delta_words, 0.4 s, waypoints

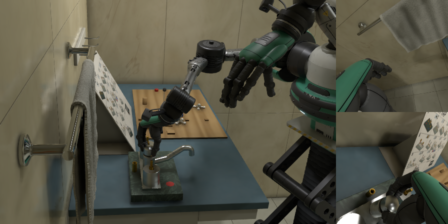R -28 565 1019, 0 100 0, -67 0 75, 26, tips 16 26 124, 24 67 125, 6 68 125, -10 43 56, -22 42 51. L 182 268 733, 1 100 0, 89 0 45, 96, tips 15 12 123, 21 -106 124, 4 -106 125, -13 -107 122, -28 -104 102. Base. Camera 669, 2 39 92, 100 -5 0

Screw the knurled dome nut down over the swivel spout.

R up 3 tipaway 0 close 15t501509498i499495499m500495498r500499500l500500500 L right 1 up 1 away 1 B500500500
